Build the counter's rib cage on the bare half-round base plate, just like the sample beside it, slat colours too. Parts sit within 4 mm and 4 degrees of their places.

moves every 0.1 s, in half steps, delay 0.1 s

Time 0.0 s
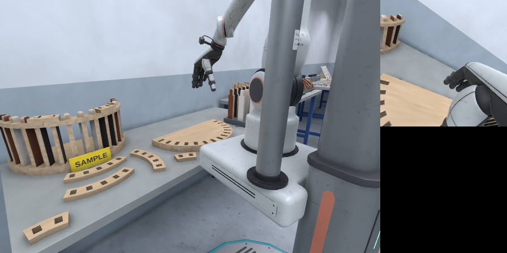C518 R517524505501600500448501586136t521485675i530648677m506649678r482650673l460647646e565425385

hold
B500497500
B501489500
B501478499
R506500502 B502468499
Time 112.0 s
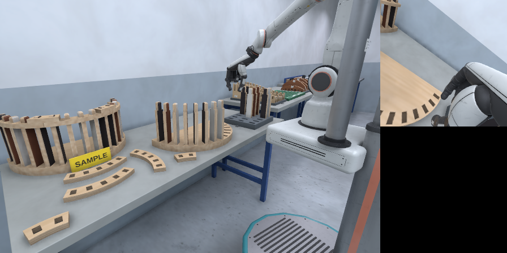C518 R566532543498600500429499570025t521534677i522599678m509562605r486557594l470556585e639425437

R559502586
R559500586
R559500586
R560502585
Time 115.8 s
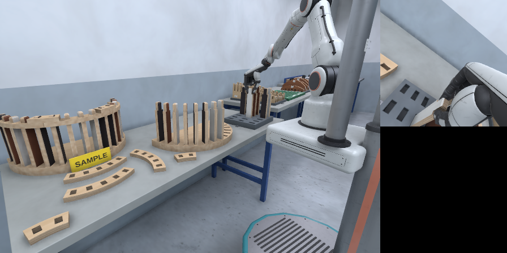C518 R607547603500600500429500570006t522547675i522586677m509562602r486557590l470556581e635438489

R501494496r500501496
R501480496m500500496r500501496l500501497
R501462496m500500496r500501496l500501497
R500440496
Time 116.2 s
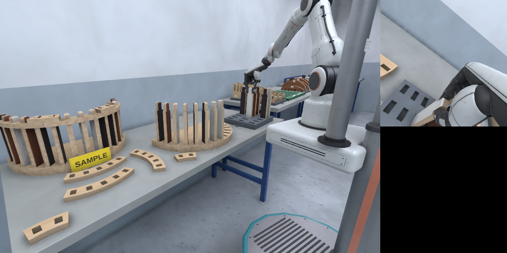C518 R607544603500600500429500570006t522547675i522586677m509562596r486558585l470557577e635437488

R497428490m500500496r500501496l500501497
R488434476500498500500m500500496l500501497
R477456459
R461482438500496500500m500501497r499502498l500501498
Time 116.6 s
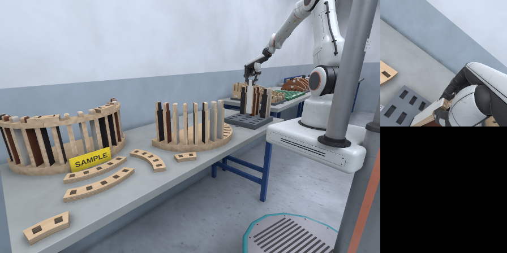C518 R605531600500600500429500570006t521547675i522586677m510562591r486559581l469559573e635434482

R449494421500494500500
R442500410498494499500
R441500407498492499500
R441502407498492499500
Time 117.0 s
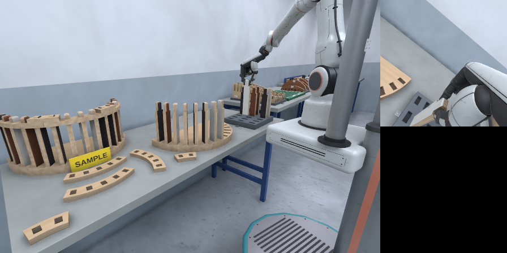C518 R594530582500600501426500567006t521547675i522586677m510563589r486560579l469560572e633429468

R441502407497494501500
R441500407497494501500
R442500405499492502500
R441500407499492502500
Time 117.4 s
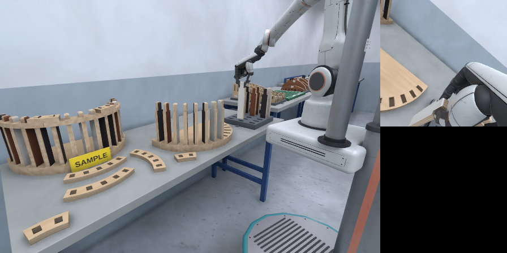C518 R580530562500600501423500563006t521547675i522586677m510563589r486560579l469560572e633425453

R441502407497494501500
R441502407498494499500
R442500410498492499500
R442500410497492501500
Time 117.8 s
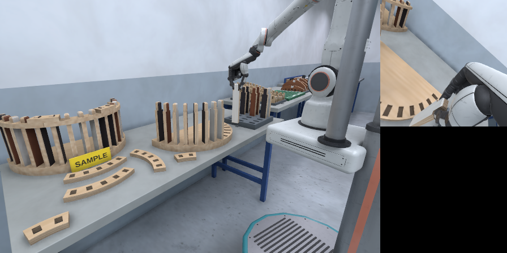C518 R567530542501600501420500559006t521547675i522586677m510563589r486560579l469560572e637425440

R444500411497494503500
R446500416497494501500
R452500424497494501500
R465500446
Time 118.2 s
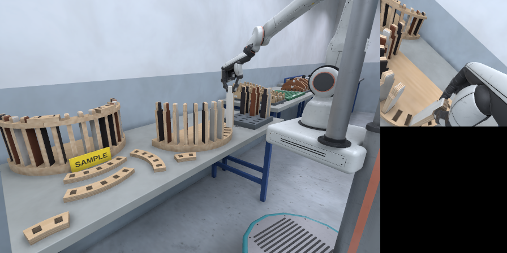C518 R554531523501600501417500555006t521547675i522586677m510563589r486560579l469560572e643426433

R477500466497496501500
R489498485
hold
hold
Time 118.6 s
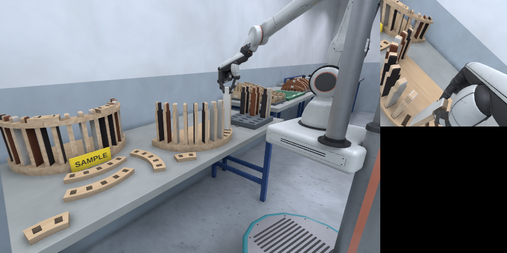C518 R550531516501600501416500554006t521547675i522586677m510563589r486560579l469560572e646426432

R502498501
hold
hold
hold
R504500501
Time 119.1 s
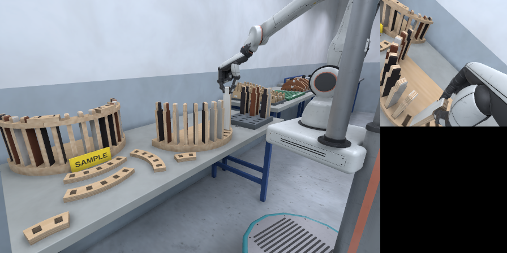C518 R550531516500600500416500554006t521547675i522586677m510563589r486560579l469560572e646426432

hold
R502498501
hold
hold
R500502496
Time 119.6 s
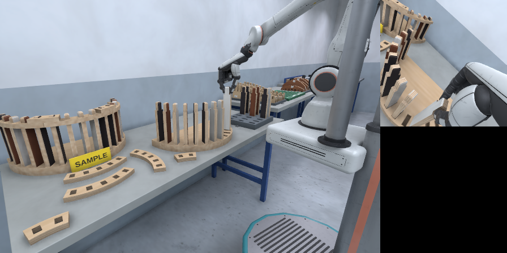C518 R550531516500600500416500554006t521547675i522586677m510563589r486560579l469560572e646426432

R495504490501502503500
R492508486
R491512484
R493514485
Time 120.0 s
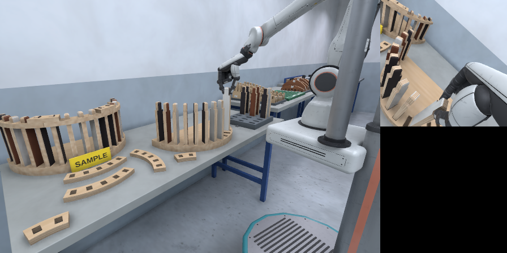C518 R549532514499600501416499554006t521547675i522586677m510563589r486560579l469560572e647426432

R494514487501502503500
R496516492
R498516495
R499514497
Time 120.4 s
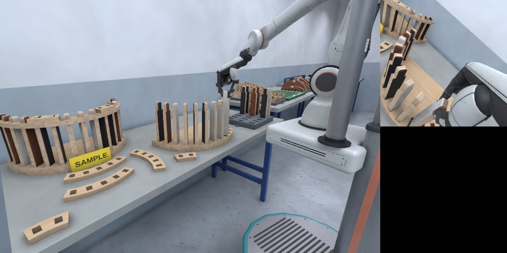C518 R547536512498600501416498555006t521547675i522586677m510563589r486560579l469560572e647426432

R501512498
R503512499
R502514501
R502516501
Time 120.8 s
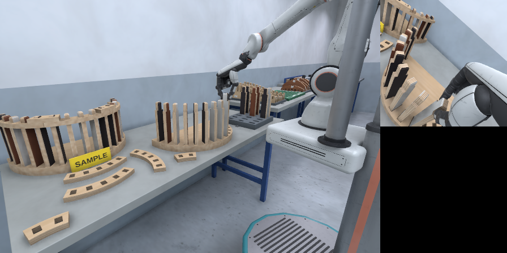C518 R547539511498600501416498555006t521547675i522586677m510563589r486560579l469560572e646426434

R502516501
R502508501
R502502501
hold
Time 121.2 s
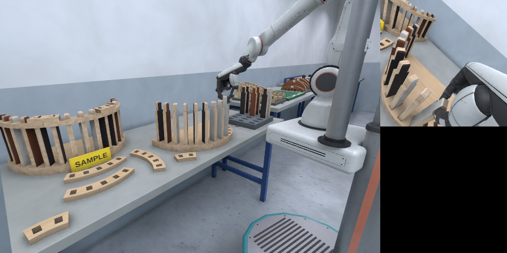C518 R547542511498600501416498555006t521547675i522586677m510563589r486560579l469560572e644426435

hold
R502508501
R502518501t502519494i503482494m500501500r500501500
R502518501t501506498i501494498m500501500
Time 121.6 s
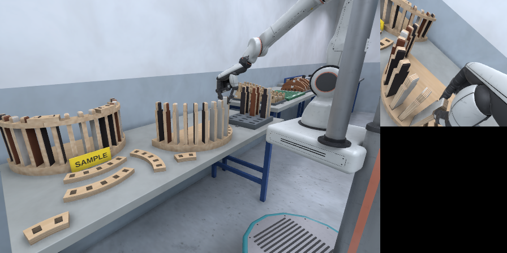C518 R547544511498600501416498555006t521547675i522586677m510563589r486560579l469560572e644426435

R501512498t500499500i500501500m500499500r500499500
R501504498t500499500i500501500m500499500r500499500
R502502501t500498500i500501500
Rt500498500i500502500
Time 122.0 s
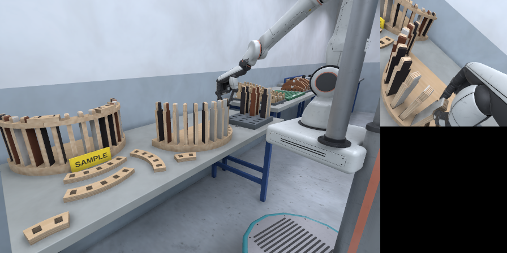C518 R547546511498600501416498555009t521545676i522588677m510563589r486560580l469560572e642425437

Rt500493500i500506500m500500503r500500502l500499502
Rt500491500i499509500m500496505r500499502l501496504
Rt500493501m499498510r500498508l500499506
Rt500496501i499504501m499499510l502497506
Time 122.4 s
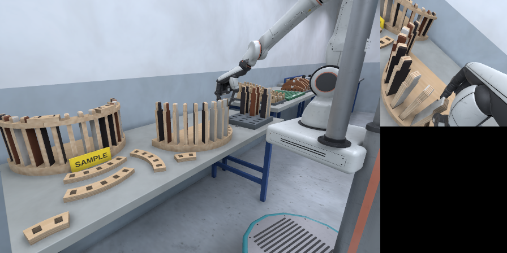C518 R547546511498600501416498555019t521537676i522596677m510560593r486559582l469557575e642425437

R500496500m499501508l501499508
R500482500m500500503r500500503
R503466499m500501503r500500503
R504448500m500501503r500500503l500500502
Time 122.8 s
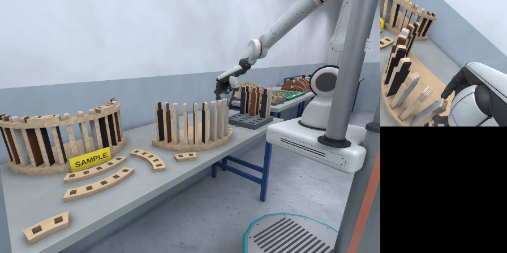C518 R547544511498600501416498555023t521535677i521599678m509560602r486558589l470555583e643425436

R507438505r500500503
R515446516m500501502r500500503
R529466530498502499500l501500500
R548486548498504499500
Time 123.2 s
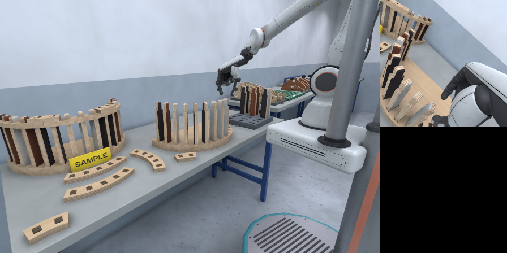C518 R549533513498600502417497555024t521535677i521599678m509561605r486557593l469555584e648427431

R561498564501504498500
R569502571501504498500
R572502574501506498500
R576502576501506498500
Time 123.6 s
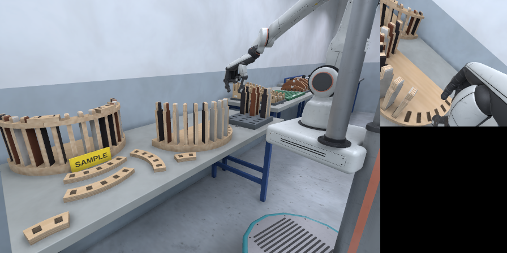C518 R563532527498600501418498558024t521535677i521599678m509562605r486558593l470555584e644426430

R574502575501506498500
R572502574
R576502576501506498500
R574502575501506498500
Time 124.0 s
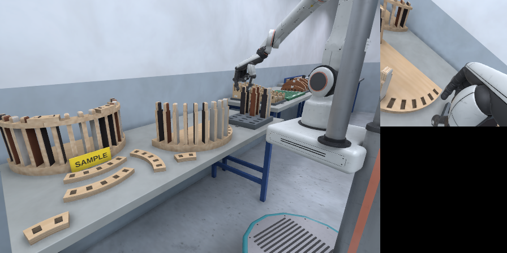C518 R579532544498600500421498561024t521535677i521599678m509562605r486558593l470555584e638425436

R574502575501506496500
R574502575501506496500
R572502574501506498500
R572502574
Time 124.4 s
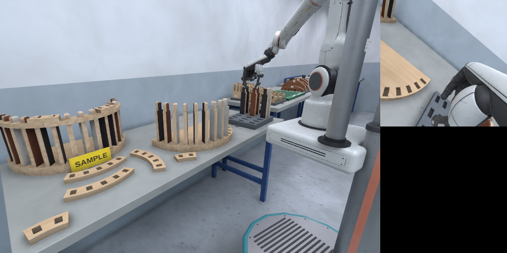C518 R596533560499600500423499564024t521535677i521599678m509562605r486558593l470555584e635425447

R574502575501504498500
R574500575501506498500
R575500573501506498500
R573500572503506497500
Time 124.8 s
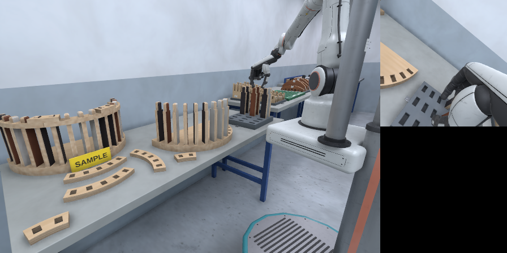C518 R612534577499600499425500567024t521535677i521599678m509562605r486558593l470555584e636427462

R571500572503506497500
R565500565501506498500
R557500558
R540500541503502499500
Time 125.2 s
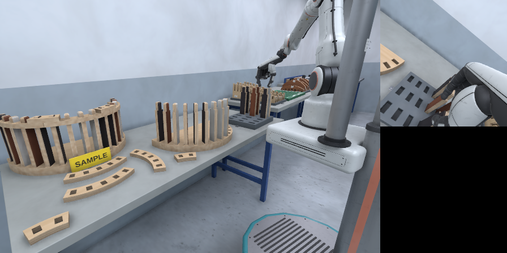C518 R627534592499600499428500570024t521535677i521599678m509562605r486558593l470555584e640431476

R527498525503502499500
R511498511
hold
R499498497
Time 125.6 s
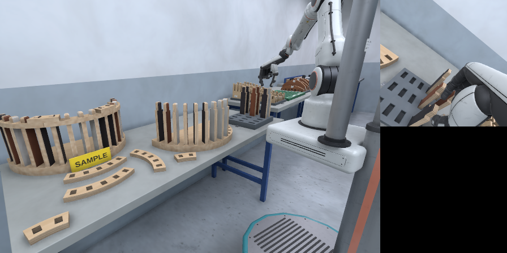C518 R633534598499600499429500570024t521535677i521599678m509562605r486558593l470555584e643434482

hold
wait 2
R500498496
R498498495
hold
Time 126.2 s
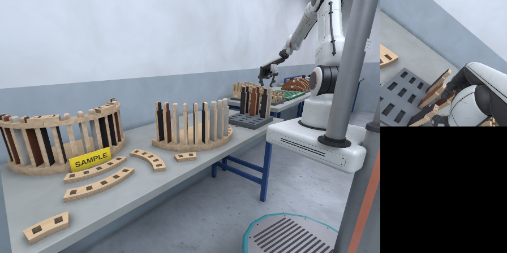C518 R633534598500600500429500570024t521535677i521599678m509562605r486558593l470555584e642434482

hold
hold
R500512500t500502500i500497500
R500528500t501509498i501490498m500500498r500500498l500500498
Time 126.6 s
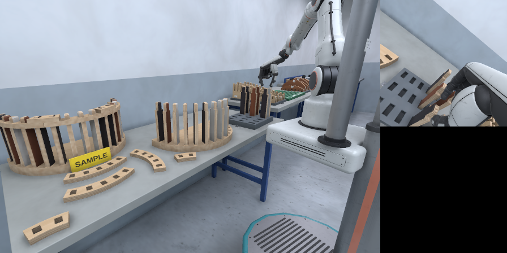C518 R632534598500600500429500570024t521535677i521599678m509562605r486558593l470555584e642434481

R500540500500502500500t500503499i500496499m500500501r500499500l501500500
R500542500t501509498i501491498m500500498r500500498l500500498
R501538498t499497501i499501501m500500502r500500502l500500501
R501530498t500503501i500496501
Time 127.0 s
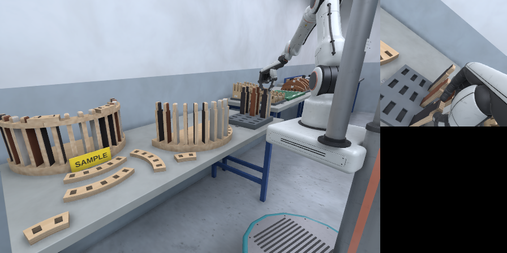C518 R632544598500600500429500571012t522543675i522590677m509561604r486557592l470555583e643435484

R501514498t499503501i499500501
Rt501510498i501490497m500501498r500500498l500500499
Rt500500501i500498500m500501500r499500500l501500500
R499498497t500499500
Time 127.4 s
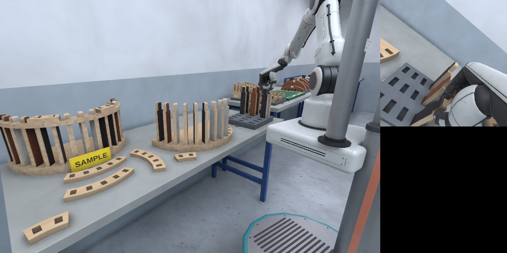C518 R632547598500600500429500571008t522546676i522588677m509562604r486557593l470555584e643436486

Rt500510498i501490498m500500498r500500498l500500499
Rt502523493i503478493m500499495r500500496l500500496
Rt503528491i505473490r500500496l501501496
Rm500500495r500500496l501501496
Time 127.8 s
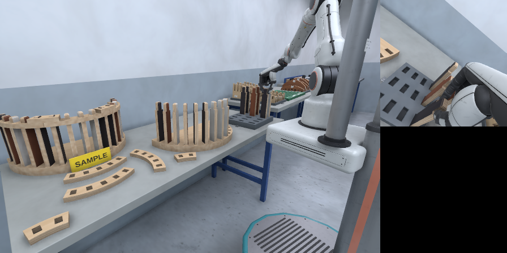C518 R632547598500600500429500571006t521547676i522586678m509562602r486557590l470556581e643436486

R501494498t503527491m500500495r500500496l501501496
R501480496r500501496
R500462496t503526491m500500496r500501496l500501497
R500440496t503525492i503476491m500500496r500501496l500501497
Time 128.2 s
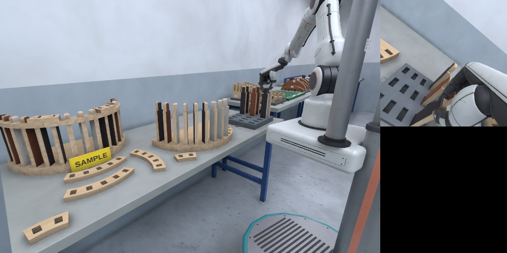C518 R632544598500600500429500571005t521547676i524586678m509562596r486557586l470557577e643436485

R496426492500498500500t503524492i502477491m500500496r500501496l500501497
R484436479500496500500t503523492m500501496r500501497l500501497
R466458466500494500500t503522493i502478492r499502498l500501498
R444482449500492500500m500502498r499502498
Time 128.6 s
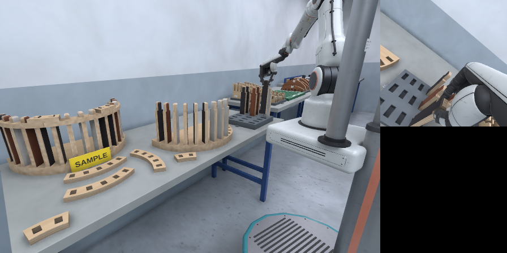C518 R630531595500600501428499569006t522547676i522586678m510563591r486558581l469558573e642433479

R430496435498490499500
R422500428498488499500t503521493i504479493m500501499r500502499l500501499
R421500425499486502500
R417500424499486502500r500501499
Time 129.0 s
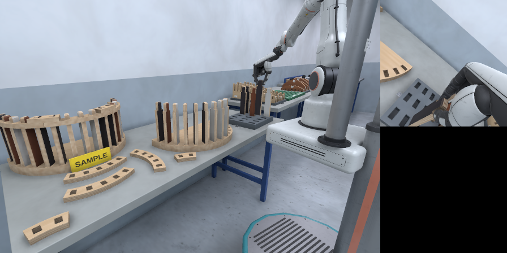C518 R614530581501600501423500563007t522547676i523586678m510564589r486561580l469559572e637428468

R419500425497488501500i502480493
R417500424497488501500
R419500425499486502500t502520494
R419500425499486502500
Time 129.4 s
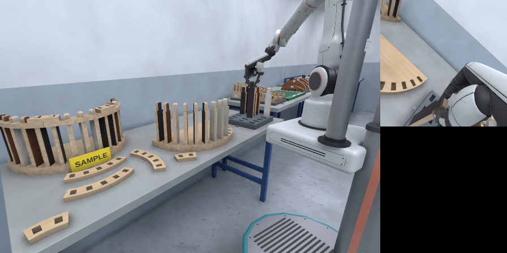C518 R596530565501600501417500555007t522547676i522586678m510564589r486561579l468560572e635426456

R421500425497488501500
R419500425497488501500
R419500427499486504500
R419500427499486504500
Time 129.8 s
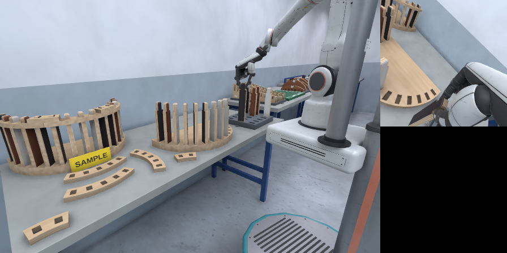C518 R578530548501600501412501547007t522547676i522586678m510564589r486561579l468560572e635425445

R422500428497488501500t502519494i503481494
R429500433497488501500
R436500442499490504500
R452500456499492504500
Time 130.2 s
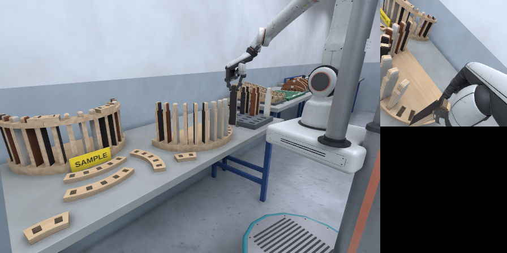C518 R561531533501600500408501538007t522547676i522586678m510564589r486561579l468560572e637425440

R470498472
R487498489499498502500
hold
R502498501t502518494i503482494
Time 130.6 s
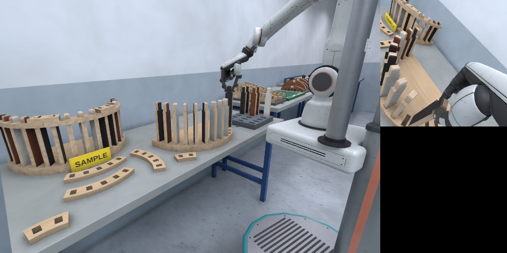C518 R555531528501600501407500536007t522547676i522586678m510564589r486561579l468560572e638425439

hold
hold
hold
R502500501t502519494i503481493
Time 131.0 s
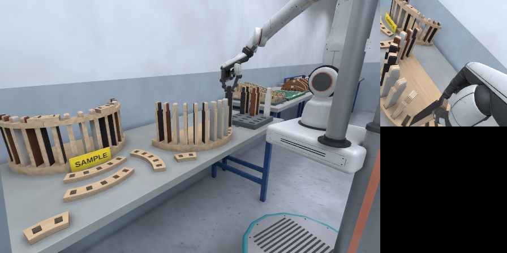C518 R555531528500600500407500536007t522547676i522586678m510564589r486561579l468560572e638425439

R503500503
hold
Rt502521493i503479493
Rt502523492i504477492
